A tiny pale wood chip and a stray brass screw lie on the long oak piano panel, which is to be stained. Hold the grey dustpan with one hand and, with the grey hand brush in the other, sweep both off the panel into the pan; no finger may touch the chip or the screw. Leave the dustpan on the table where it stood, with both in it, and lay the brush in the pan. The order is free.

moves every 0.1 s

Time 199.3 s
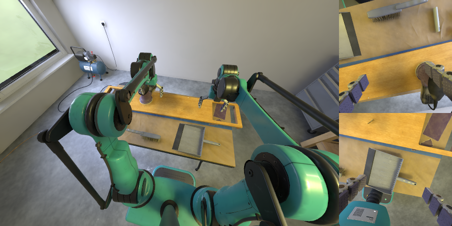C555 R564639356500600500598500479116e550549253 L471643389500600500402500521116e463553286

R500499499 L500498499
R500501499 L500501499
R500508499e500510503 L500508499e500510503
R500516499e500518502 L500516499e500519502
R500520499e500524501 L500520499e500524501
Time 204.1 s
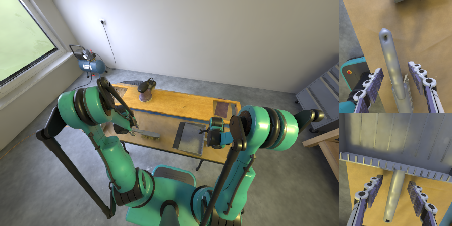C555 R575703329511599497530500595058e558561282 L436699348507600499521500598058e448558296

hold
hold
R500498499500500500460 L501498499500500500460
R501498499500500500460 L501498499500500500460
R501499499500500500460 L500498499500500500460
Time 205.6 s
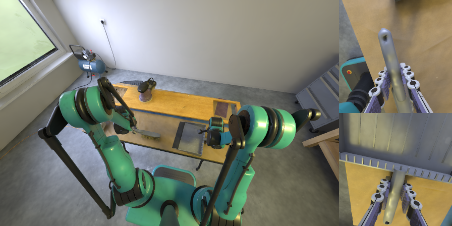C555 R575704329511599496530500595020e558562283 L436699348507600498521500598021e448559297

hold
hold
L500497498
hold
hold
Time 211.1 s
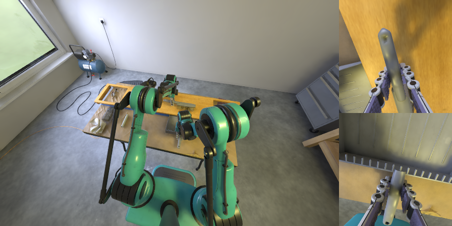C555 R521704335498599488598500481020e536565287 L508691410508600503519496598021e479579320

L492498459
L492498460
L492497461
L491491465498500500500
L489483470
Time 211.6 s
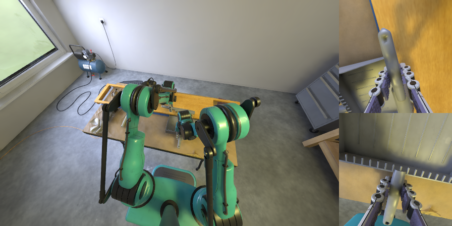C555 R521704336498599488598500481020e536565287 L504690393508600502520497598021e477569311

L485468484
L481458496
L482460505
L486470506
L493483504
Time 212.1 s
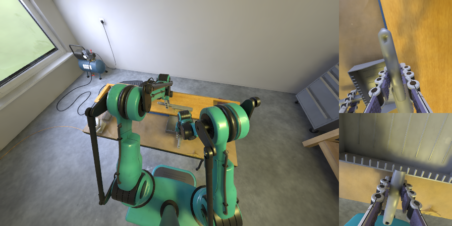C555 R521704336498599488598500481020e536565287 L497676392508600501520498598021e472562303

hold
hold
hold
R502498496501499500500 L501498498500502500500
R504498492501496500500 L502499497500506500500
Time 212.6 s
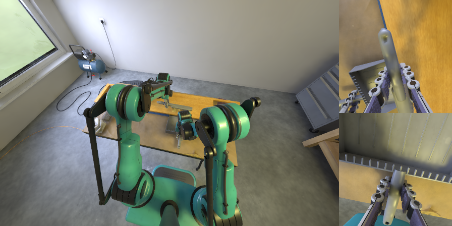C555 R522704335498599488598500482020e536565287 L497675392507600501522498598021e472562302

R507498487501491500500 L503502496500512500500
R510498482501487500500 L503504496500516499500
R513498480501483500500 L503507497500519499500
R515498480500480500500 L503507497499521499500
R516498483500479500500 L504508496499522499500
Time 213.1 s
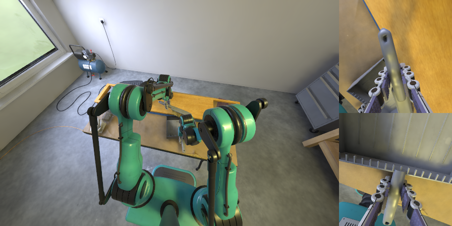C555 R527704328500599488600500506020e537563285 L498678391507600498547498588021e473563304

R516498485500478500500 L504508495499522499500
R517498489501478500500 L506507494500521499500
R518498492501478499500 L507506493500521500500
R520498495501478499500 L509504491500521500500
R521498498501478500500 L511504489499522500500
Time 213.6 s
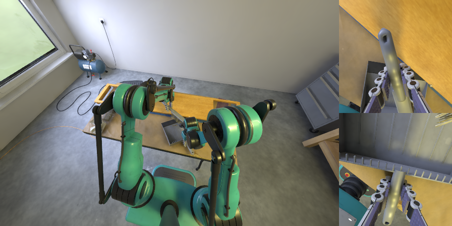C555 R535704324505599489592500539020e539561283 L501682389506600496574498568021e475565306

R523498500500478500500 L512502488499522499500
R525498502500478500500 L514500486499522499500
R527498503501478500500 L516498484499521499500
R529498504501478500500 L517497482499521500500
R532498505501478500500 L519496480499521500500
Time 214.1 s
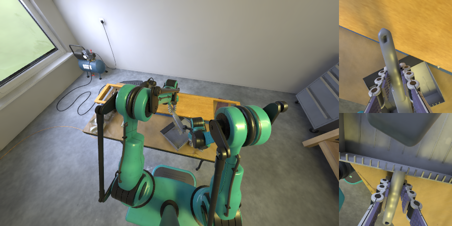C555 R546704325507599491573501568020e544561283 L508683382504600494592499539021e477564305

R534498506501478500500 L519494479499522500500
R538498506501478500500 L520492478499522500500
R540498506501478499500 L519491478499522500500
R541498505501479499500 L519491479499522500500
R540498503501481500500 L517491480499521500500
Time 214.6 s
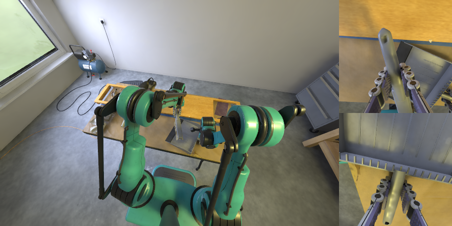C555 R563704328510599494546500589020e551561284 L516681373501600493600500506021e480562299

R535498502501484500500 L515493483499521500500
R528498501501487500500 L512494485499520499500
R520498500501490500500 L507495490499516499500
R513498499500493500500 L504496494499511500500
R507498499 L502497497499506500500
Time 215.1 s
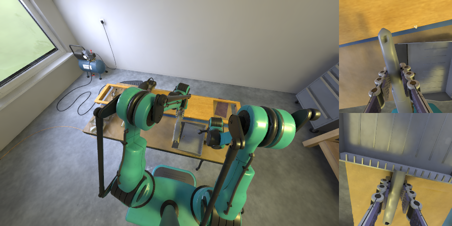C555 R574704329511599496530500595020e557562283 L520679369499600493598499480021e482560296

R503498500
L499498499
hold
L499498499500500501500
hold
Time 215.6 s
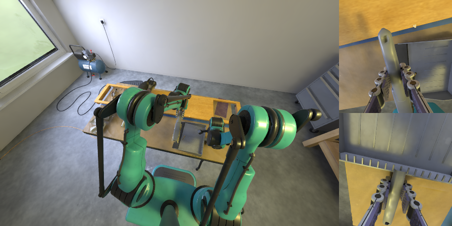C555 R575704329511599496530500596020e558562283 L520679368499600493598500479021e482560296

hold
hold
L499498499499500500500
R499498499
R498497499
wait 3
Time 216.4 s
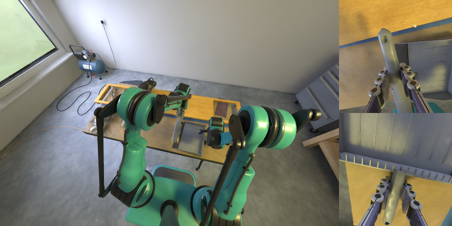C555 R574703329511599496530500595020e557561283 L520679368498600493598500479021e482560296

R494498499500503500500 L499495503499499500500
R486498499500506500500 L497493509499497500500
R474498498500512500500 L495493520499493500500
R464498498501516501500 L494495531500489500500
R458498496501520501500 L494497539500486500500
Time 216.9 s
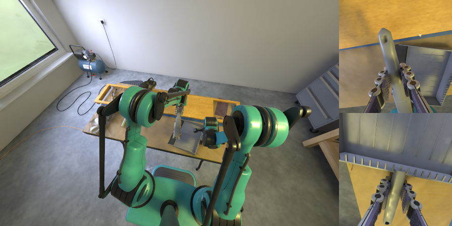C555 R565704329511599495544499590020e553561284 L519678376499600492599500488021e482562299

R457498495500521501500 L495498543500484500500
R458498493500522501500 L496499542500483500500
R461498492500522501500 L497499540500482500500
R464498492500522502500 L499499537500482500500
R466498492501522502500 L500499534501483500500
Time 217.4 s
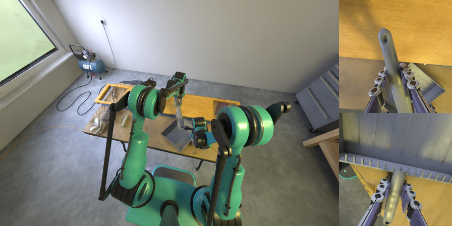C555 R548704326509599491572499570020e545561283 L518678395501600492599500516021e483570310

R469498493501522501500 L501499531501483500500
R472498493500522501500 L502499529500483499500
R475498495500522501500 L502499526500483499500
R478498497500522501500 L503500525500483500500
R481498500501522501500 L503500522500483500500
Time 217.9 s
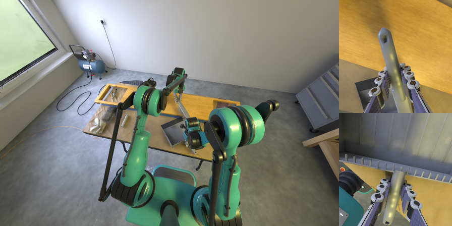C555 R536704324506599489591499541020e540561283 L519679408503600493591500541021e483578318

R483498502501522501500 L504500519500483500500
R485498505501522501500 L503501516500483499500
R486498507501522501500 L503502514501483499500
R488498510501522500500 L503503512500482500500
R489498513501522500500 L504504509500483500500
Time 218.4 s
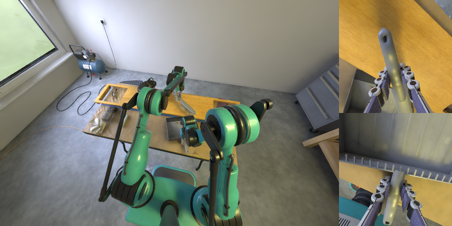C555 R530704327501599488600499508020e539562284 L520681415505600495577499564021e484583322

R491498516501521500500 L503506506500484500500
R493498518501520501500 L502506503500486499500
R495498516501516501500 L501505501500489499500
R497498512501512500500 L501503500500492499500
R498498507501506500500 L500501499
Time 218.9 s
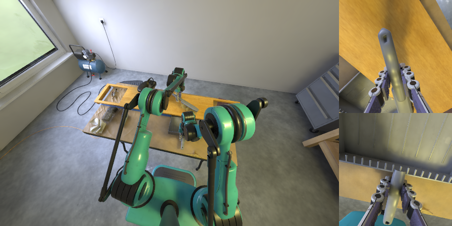C555 R527704334498599488598500482020e538564286 L521684416506600497563499577021e485585324

L500499499
hold
hold
L500504499
L500510498
L498515496
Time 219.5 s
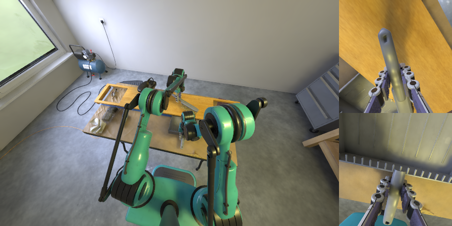C555 R527704334498599488598500481020e538564286 L521686416506600497563499578021e485586324

L496515493
L492509488
L489503484
L485499479
L482498475
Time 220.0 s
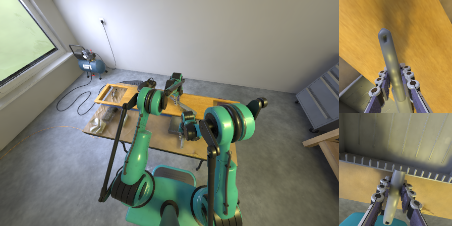C555 R527704334498599488598500481020e538564286 L517691411507600497563498578021e483584323

L479498471
L477497470
L477491472
L478482478
L481467492
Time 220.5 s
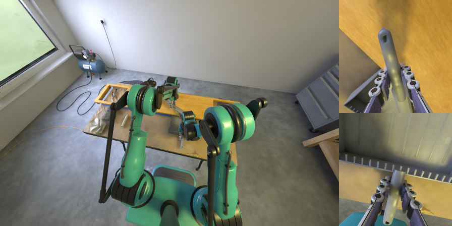C555 R527704334498599488598500481020e538564287 L508689400506600497563498578021e479573315

L483457506
L487460513
L491471512
L495484507
hold
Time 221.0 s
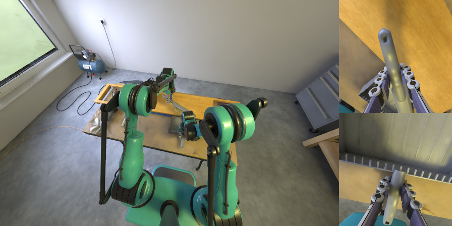C555 R527704334498599488598500481020e538564286 L502675403506600496563499578021e475570312

hold
hold
R501498497501498500500 L501497498499501500500
R501498494501496500500 L502498496499503500500
R503498489501491500500 L503499494499506499500
R504498484500487500500 L504501492500510499500
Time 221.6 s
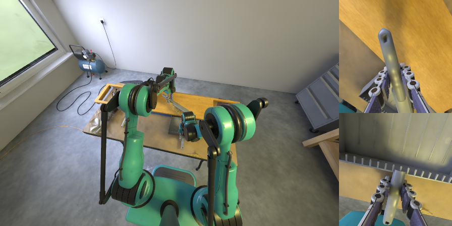C555 R527704333498599488599500486020e538563286 L502675403506600496566499576021e475569312

R506498482500483500500 L505502491500513499500
R507498482501480500500 L506503490500515499500
R509498484501478500500 L506503489499515500500
R510498486501478500500 L506503488499515500500
R512498489500478500500 L507502487499515500500
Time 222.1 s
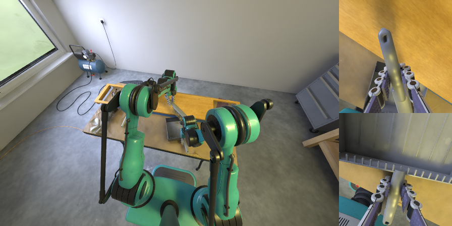C555 R530704326502599488599500516020e539562284 L505677399505600495580499559021e477569311

R514498492500478500500 L508502486499516499500
R516498495501478500500 L509502484499516499500
R518498498501478500500 L509502483499516499500
R520498500501478499500 L510501482499515500500
R522498502501478500500 L512500481499515500500
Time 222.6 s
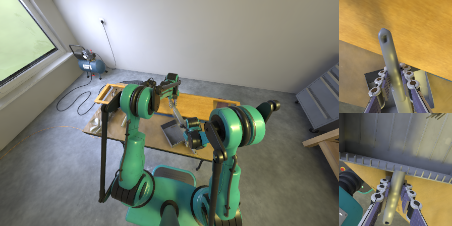C555 R538704324505599489587500549020e541561283 L508679392504600494593499538021e478567308

R526498503501478500500 L513499480499515500500
R529498505501478500500 L513499480499516500500
R532498506501479500500 L514499479499516500500
R534498506501479500500 L514498478499516500500
R538498506501478500500 L514497478499515499500
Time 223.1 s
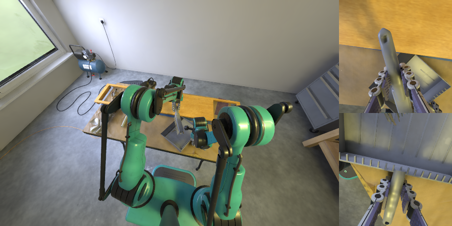C555 R550704327508599492566501575020e547561283 L514680384501600493599500514021e481565304

R540498505501478499500 L514496479499515500500
R541498504501479499500 L513496481499516500500
R540498503501480499500 L511496483499516500500
R535498502500483500500 L509496486499514500500
R528498501500487500500 L507497488499512500500
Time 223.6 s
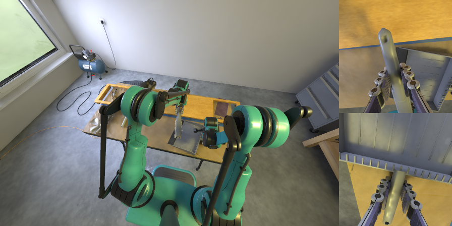C555 R568704329510599495539500592020e554561283 L520679376499600493600500490021e482563300

R520498500500491500500 L504497492499509500500
R514498499501494500500 L502498495499507500500
R507498499501496500500
hold
R500498500
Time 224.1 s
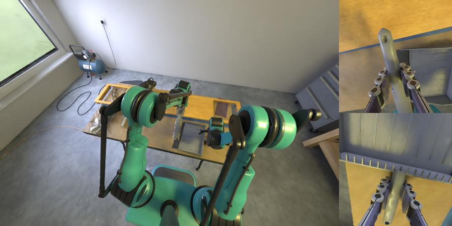C555 R574704329511599497530500595020e557561283 L521679374499600492598500481021e483562299

R500498500500500500500
hold
hold
hold
R499498499 L499498499
L498498499
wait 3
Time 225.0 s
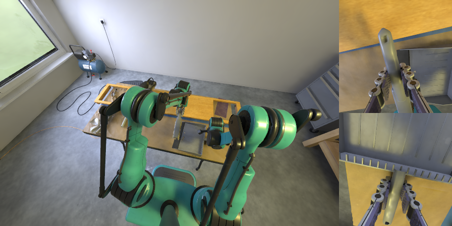C555 R574704329511599497530500595020e557561283 L521679374499600492598500481021e483562299

R500498499500500500532
hold
hold
hold
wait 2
R499497500 L501498498
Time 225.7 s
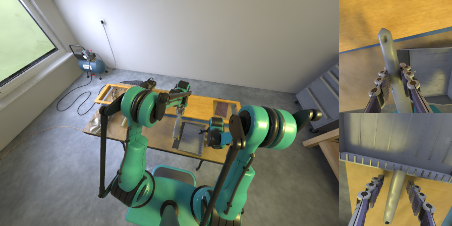C555 R574703329511599496530500595052e557561283 L521679374499600492598500481021e483562299

R499492500 L506498496500501500500
R500484499 L514497493500502500500
R502470499 L527497487499503500500
R505458500 L539497481499504500500
R512450503 L549498477499505500500
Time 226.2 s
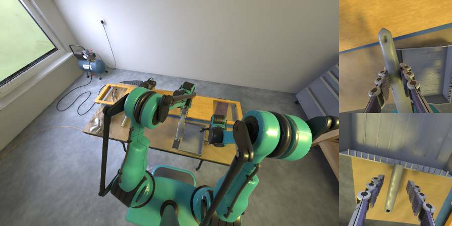C555 R575695329511599496530500595052e556556274 L529679370498600493597500478021e486563298

R520449505501500500516 L553500476500505500500
R530453508 L553505476499505500500
R538459511500500500531 L550512478499505500500
R545465514 L537524483
R548471515500500499525 L522535490
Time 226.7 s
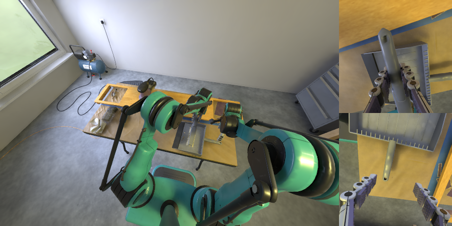C555 R588675334510599496530501595083e556551260 L551684361497600493595501470021e496567298

R549476515 L508535495
R546480514501500499522 L502529498
R537485510 L499520499
R526489507 L499514499
R514494503
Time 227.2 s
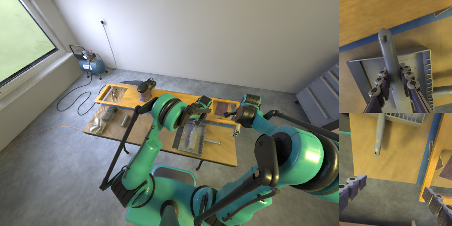C555 R606668339510599497530500595116e560552261 L554697360497600493595500470021e501573302

hold
R500498500500500499500
hold
hold
hold
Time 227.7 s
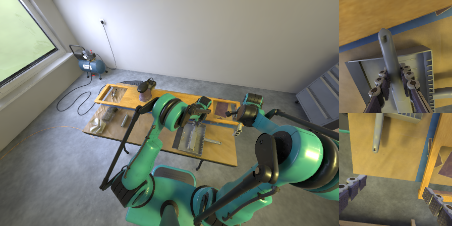C555 R608667340511599497530500595116e561552262 L554698360497600493595500470021e502574303

hold
R499498499 L499499499500500500532
hold
hold
hold
hold
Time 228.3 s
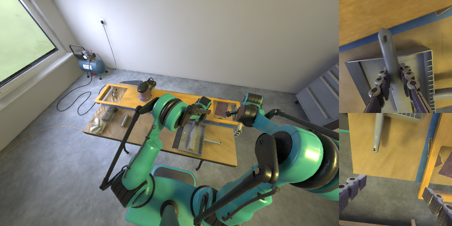C555 R608667340511599497530500595116e561552262 L554698360498600493595500470021e502574303

hold
hold
hold
L499494500
L499487500
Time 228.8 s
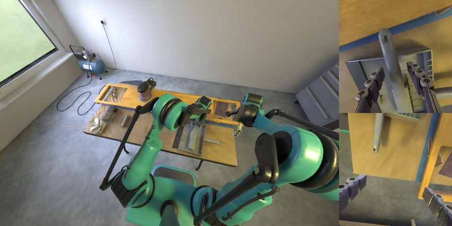C555 R608667340511599497530500595116e561552262 L554697360497600493595500470053e502574303

L498473501
L496458502
L490447506500499499521
L483443512500497499500
L475447520500494500540
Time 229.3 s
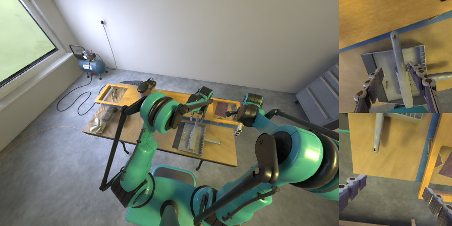C555 R608667340511599497530500595116e561552262 L550678363498600492596500472066e495566297

L468453527500491500538
L463461532501490500539
L459468535501489500500
L462476532501489500500
L470483525500491500500
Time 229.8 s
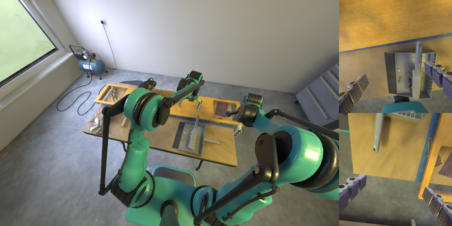C555 R608667340511599497530500595116e561552262 L535663377499600493599500487116e486562296

L481490515
hold
hold
L499498500
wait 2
L499499499500499500500
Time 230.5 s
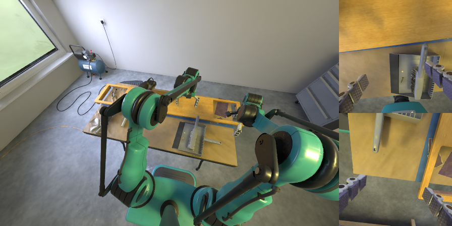C555 R608667340511599497530500595116e561552262 L531662380499600492600500490116e484562297

hold
hold
hold
hold
hold
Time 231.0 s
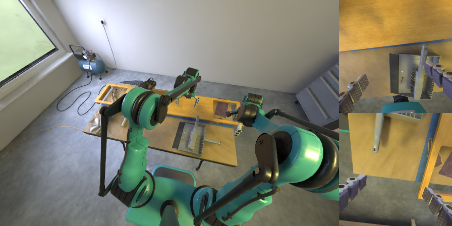C555 R608667340511599497530500595116e561552262 L531662380499600492600500491116e484562297

hold
hold
hold
hold
hold
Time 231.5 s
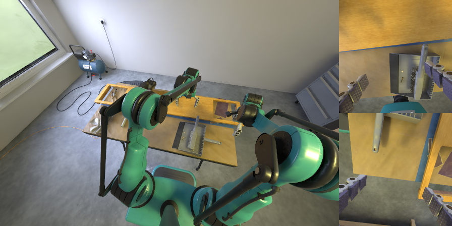C555 R608667340511599497530500595116e561552262 L531662380499600492600500491116e484562297

done
